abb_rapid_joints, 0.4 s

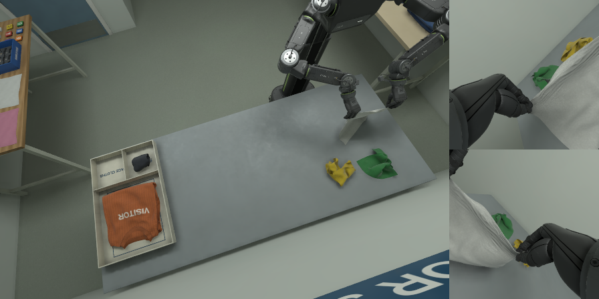R joints 66 50 -80 108 31 -57 62, 584 -164 194, 21 3 -98, 96 17 21, 0, tips 13 34 105, 19 43 106, 4 39 106, -11 38 103, -23 40 92. L joints 88 30 -108 101 32 -60 90, 593 59 186, 20 -3 -98, -98 9 -20, 0, tips 11 -33 105, 18 -36 103, 2 -41 106, -10 -38 102, -23 -40 92. Torso joints 796. Base. Camera 945 -894 1187, -35 3 -93, 28 96 -7
T_ROB_R: MoveAbsJ [65.9,50.0,-79.6,108.3,30.7,-57.0,61.6], vmax, fine, tool0;
T_ROB_R: g_MoveTo 0.0;
T_ROB_R: Set_thumb [12.9,33.9,105.1];
T_ROB_R: Set_index [19.2,43.1,105.6];
T_ROB_R: Set_middle [4.2,38.8,105.8];
T_ROB_R: Set_ring [-10.7,38.4,102.6];
T_ROB_R: Set_little [-23.2,39.7,91.9];
T_ROB_L: MoveAbsJ [87.7,29.8,-107.9,100.7,32.0,-60.5,89.7], vmax, fine, tool0;
T_ROB_L: g_MoveTo 0.0;
T_ROB_L: Set_thumb [10.9,-33.1,105.1];
T_ROB_L: Set_index [17.6,-36.2,103.3];
T_ROB_L: Set_middle [2.1,-40.5,106.1];
T_ROB_L: Set_ring [-10.3,-38.1,101.8];
T_ROB_L: Set_little [-22.7,-39.6,91.7];
Set_torso [796.0];
Set_base [0.0,0.0,0.0];

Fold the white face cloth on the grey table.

T_ROB_R: MoveAbsJ [68.1,50.3,-76.3,113.5,27.8,-62.0,65.0], vmax, fine, tool0;
T_ROB_R: Set_thumb [13.7,47.9,99.9];
T_ROB_R: Set_index [17.1,33.8,101.7];
T_ROB_R: Set_middle [4.2,34.4,103.4];
T_ROB_R: Set_little [-22.6,39.6,91.8];
T_ROB_L: MoveAbsJ [92.4,35.2,-105.8,110.2,29.1,-66.6,91.4], vmax, fine, tool0;
T_ROB_L: Set_thumb [13.9,-48.6,99.7];
T_ROB_L: Set_index [16.9,-32.7,101.5];
T_ROB_L: Set_middle [3.9,-35.1,103.9];
T_ROB_L: Set_little [-22.6,-39.6,91.7];
Set_torso [798.1];
